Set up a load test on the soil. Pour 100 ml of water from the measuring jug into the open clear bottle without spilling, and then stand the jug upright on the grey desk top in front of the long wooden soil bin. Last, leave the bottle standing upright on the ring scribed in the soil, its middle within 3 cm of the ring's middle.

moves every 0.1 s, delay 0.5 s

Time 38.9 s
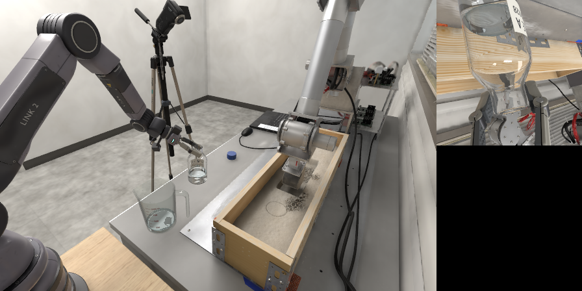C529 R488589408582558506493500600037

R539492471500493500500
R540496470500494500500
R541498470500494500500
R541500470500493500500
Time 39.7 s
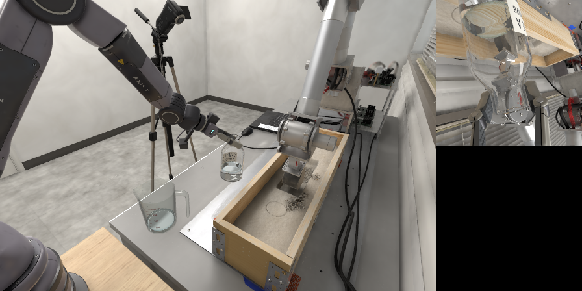C529 R521573383577558527468500595037

R531531496499496500500
R522538507
R514539513
R508533514
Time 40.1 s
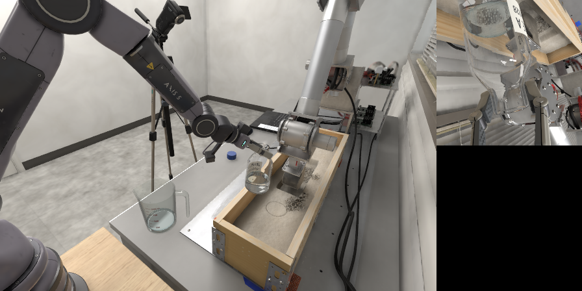C529 R536575372575557533460500592037

R505525510
R503516505
R501511503
hold
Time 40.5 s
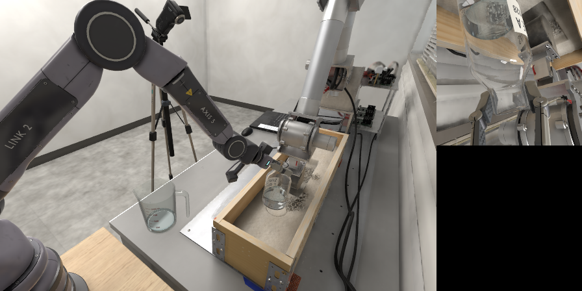C529 R547590373574557535457500590037

R499502500
hold
hold
R500502500500500501523
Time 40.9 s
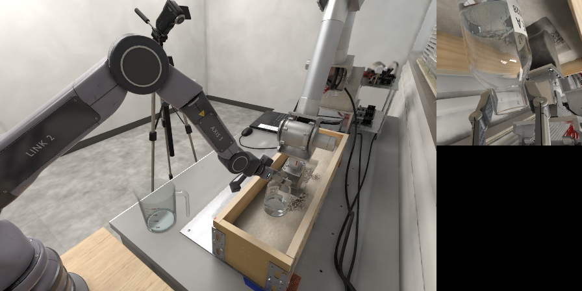C529 R548599376574557535457501590037

hold
hold
hold
hold
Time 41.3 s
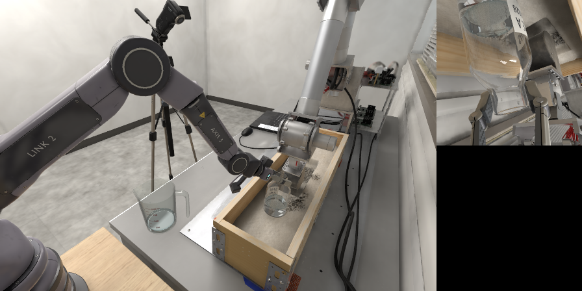C529 R548599376574557535457501590037

hold
R498498499500500500515
R495495498
R489488495
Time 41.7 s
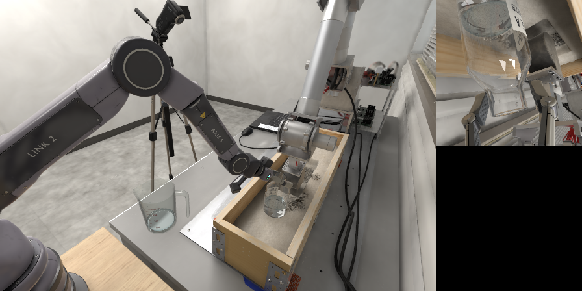C529 R548599376574557535457500590057

R482481492
R477474488
R472469486
R472469486
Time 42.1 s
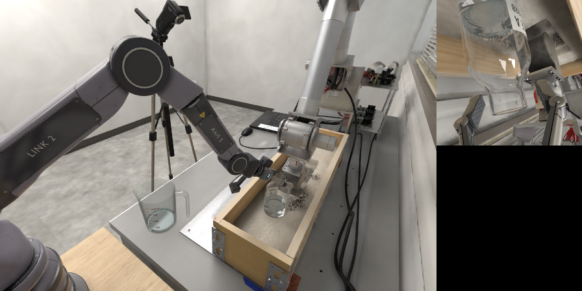C529 R547598376574557535457500590070

R474472488
R480478490
R487486493
R493492496
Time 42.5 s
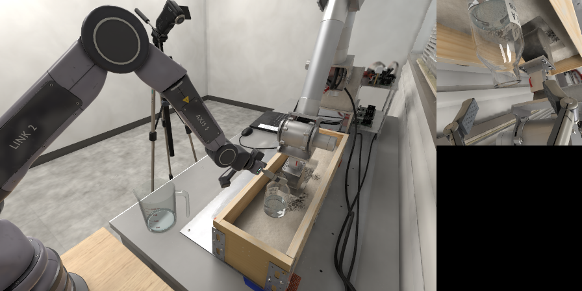C529 R538588371574557535457500590075

hold
hold
hold
hold
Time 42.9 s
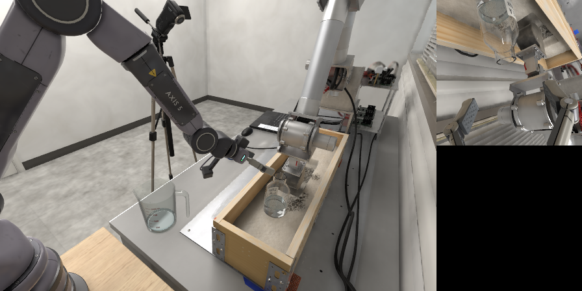C529 R529578367574557535457500590075

R500500500
hold
hold
hold
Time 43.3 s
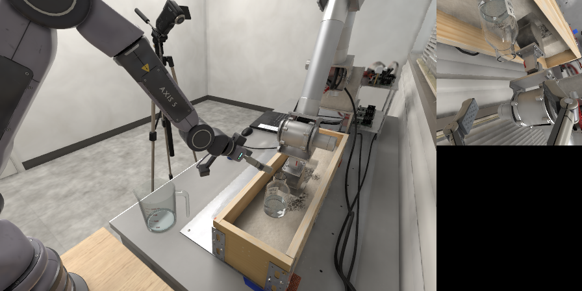C529 R528577367574557535457500590075

hold
hold
hold
hold
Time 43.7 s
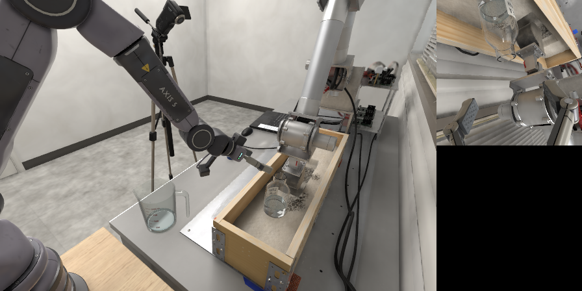C529 R528577367574558535457500590075

hold
hold
hold
hold
